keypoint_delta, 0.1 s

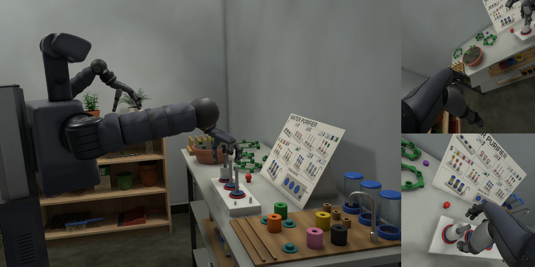R 82 378 1335, 1 100 0, 100 -1 -10, 62, tips 15 8 124, 24 85 125, 6 86 126, -10 41 62, -21 39 57. L -354 189 1619, 0 100 0, -93 0 -38, 96, tips 15 12 123, 21 -106 124, 4 -106 125, -13 -107 122, -28 -104 102. Base. Camera 502, -1 20 98, 100 5 0

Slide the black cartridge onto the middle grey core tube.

R513473477495500502504500497t500500500i500500500m500500500r500501502l500500502 L500500500 B500500500
